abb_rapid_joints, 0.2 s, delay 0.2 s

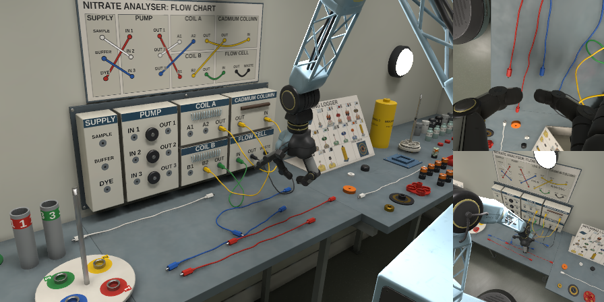R joints 5 32 -11 119 -5 23 -13, 621 -184 149, 7 -16 -99, 100 6 6, 17, tips 0 -21 158, 30 125 157, 0 19 160, -30 124 157. Torso joints 521. Base. Camera 13 701 652, 67 -65 -37, -68 -73 3
MoveAbsJ [4.9,32.1,-11.5,119.2,-4.7,23.3,-13.2], vmax, fine, tool0;
g_MoveTo 16.8;
Set_thumb [0.0,-21.3,157.8];
Set_index [30.3,125.0,156.5];
Set_middle [0.0,18.8,160.3];
Set_ring [-30.3,124.2,157.0];
Set_torso [521.3];
Set_base [0.0,0.0,0.0];

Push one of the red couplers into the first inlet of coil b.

MoveAbsJ [4.6,38.5,-14.4,123.6,-2.5,14.1,-6.7], vmax, fine, tool0;
g_MoveTo 16.5;
Set_thumb [0.0,-21.0,158.2];
Set_index [30.3,124.5,157.0];
Set_middle [0.0,18.7,160.4];
Set_ring [-30.3,124.5,156.7];
Set_base [0.2,0.0,0.0];
